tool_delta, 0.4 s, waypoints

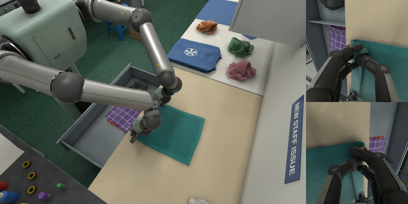R -118 782 381, -38 89 24, -78 -45 44, 0, tips 0 4 139, 23 -7 141, 0 14 149, -23 -4 143. L -21 780 557, -40 90 20, 78 44 -45, 2, tips 0 8 144, 23 3 145, 0 -11 149, -23 1 144. Base. Camera 1592, -4 81 59, 100 4 0

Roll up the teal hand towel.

R501496501502500500500t500511493i500500500m500479491r500496497 L500503501499500500498t500485493i500505497m500514494r500503498 B500500500
